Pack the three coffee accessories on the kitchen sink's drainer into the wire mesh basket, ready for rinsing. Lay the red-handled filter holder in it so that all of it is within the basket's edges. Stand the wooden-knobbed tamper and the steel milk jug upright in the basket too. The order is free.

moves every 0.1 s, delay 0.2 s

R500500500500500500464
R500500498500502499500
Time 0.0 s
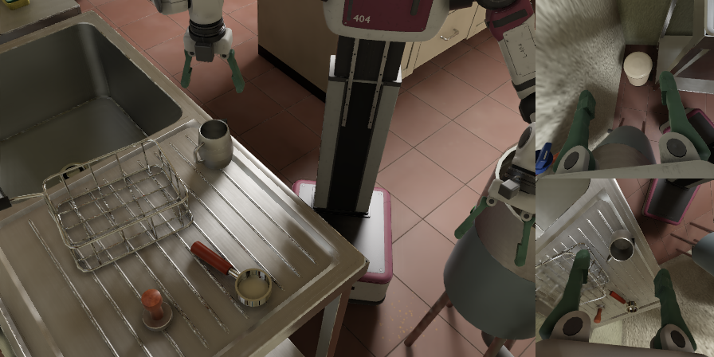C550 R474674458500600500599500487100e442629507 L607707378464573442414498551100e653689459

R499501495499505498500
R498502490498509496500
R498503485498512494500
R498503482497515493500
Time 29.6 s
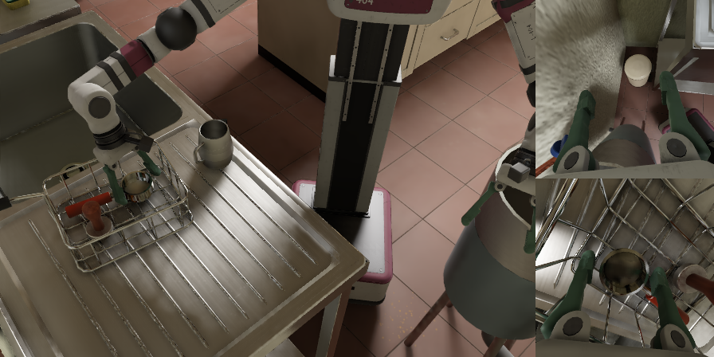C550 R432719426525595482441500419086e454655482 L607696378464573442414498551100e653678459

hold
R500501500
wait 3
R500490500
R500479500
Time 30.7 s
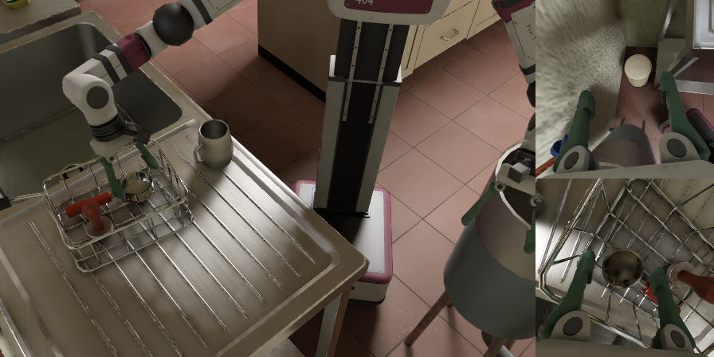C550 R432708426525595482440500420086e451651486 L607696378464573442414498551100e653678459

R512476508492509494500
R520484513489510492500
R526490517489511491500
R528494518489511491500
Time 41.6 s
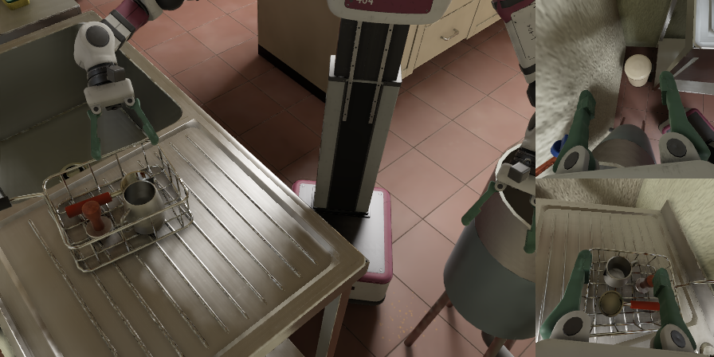C550 R435678415530557424407500464095e447648510 L607696378464573442414498551100e653678459

hold
hold
hold
hold
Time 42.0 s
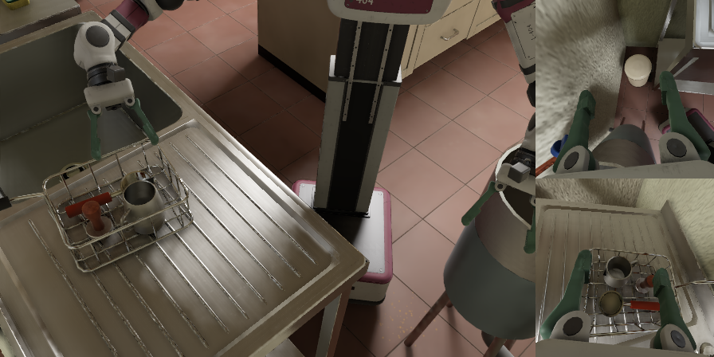C550 R435678415530557424407500464095e447648510 L607696378464573442414498551100e653678459

done
